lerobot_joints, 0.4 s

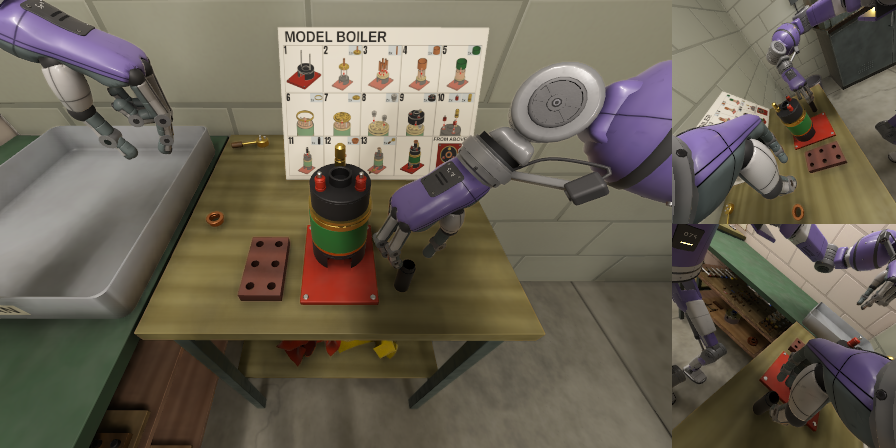R joints 122 57 -93 115 117 -62 -50, 418 -109 92, 0 0 -100, -18 98 0, 34, tips 15 22 124, 24 71 125, 6 71 125, -10 40 66. L joints 106 60 -44 101 110 -92 -30, 472 224 232, -1 0 -100, -26 97 0, 12, tips 15 -28 124, 15 -66 125, 7 -44 74, -10 -40 66. Torso joints 353. Base. Head 0 48. Camera 187 0 410, 67 0 -74, 0 -100 0
{"right_j1.pos": 122.4, "right_j2.pos": 56.9, "right_j3.pos": -92.6, "right_j4.pos": 114.8, "right_j5.pos": 117.1, "right_j6.pos": -61.9, "right_j7.pos": -50.1, "right_grip.pos": 35, "right_thumb_x.pos": 14.6, "right_thumb_y.pos": 22.2, "right_thumb_z.pos": 124.2, "right_index_x.pos": 23.6, "right_index_y.pos": 71.1, "right_index_z.pos": 125.5, "right_middle_x.pos": 6.5, "right_middle_y.pos": 71.2, "right_middle_z.pos": 124.8, "right_ring_x.pos": -9.9, "right_ring_y.pos": 39.9, "right_ring_z.pos": 66.2, "left_j1.pos": 106.4, "left_j2.pos": 60.3, "left_j3.pos": -44.3, "left_j4.pos": 101.4, "left_j5.pos": 110.1, "left_j6.pos": -92.1, "left_j7.pos": -30.5, "left_grip.pos": 12, "left_thumb_x.pos": 14.9, "left_thumb_y.pos": -28.3, "left_thumb_z.pos": 124.2, "left_index_x.pos": 15.3, "left_index_y.pos": -65.9, "left_index_z.pos": 125.4, "left_middle_x.pos": 6.6, "left_middle_y.pos": -43.7, "left_middle_z.pos": 74.5, "left_ring_x.pos": -10.0, "left_ring_y.pos": -40.1, "left_ring_z.pos": 65.6, "t1.pos": 352.8, "forward.pos": 0.0, "left.pos": 0.0, "turn_left.pos": 0.0, "pan.pos": -0.1, "tilt.pos": 48.0}

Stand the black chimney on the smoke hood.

{"right_j1.pos": 121.6, "right_j2.pos": 57.0, "right_j3.pos": -92.8, "right_j4.pos": 114.9, "right_j5.pos": 116.2, "right_j6.pos": -61.1, "right_j7.pos": -50.0, "right_grip.pos": 37, "right_thumb_x.pos": 14.3, "right_thumb_y.pos": 21.8, "right_thumb_z.pos": 124.2, "right_index_x.pos": 23.6, "right_index_y.pos": 71.5, "right_index_z.pos": 125.5, "right_middle_x.pos": 6.5, "right_middle_y.pos": 72.3, "right_middle_z.pos": 124.9, "right_ring_x.pos": -9.9, "right_ring_y.pos": 39.9, "right_ring_z.pos": 66.3, "left_j1.pos": 106.4, "left_j2.pos": 60.3, "left_j3.pos": -44.3, "left_j4.pos": 101.4, "left_j5.pos": 110.1, "left_j6.pos": -92.1, "left_j7.pos": -30.5, "left_grip.pos": 13, "left_thumb_x.pos": 15.0, "left_thumb_y.pos": -28.2, "left_thumb_z.pos": 124.2, "left_index_x.pos": 15.0, "left_index_y.pos": -66.2, "left_index_z.pos": 125.6, "left_middle_x.pos": 6.5, "left_middle_y.pos": -43.6, "left_middle_z.pos": 74.5, "left_ring_x.pos": -10.0, "left_ring_y.pos": -40.2, "left_ring_z.pos": 65.3, "t1.pos": 352.8, "forward.pos": 0.0, "left.pos": 0.0, "turn_left.pos": 0.0, "pan.pos": -0.1, "tilt.pos": 48.0}
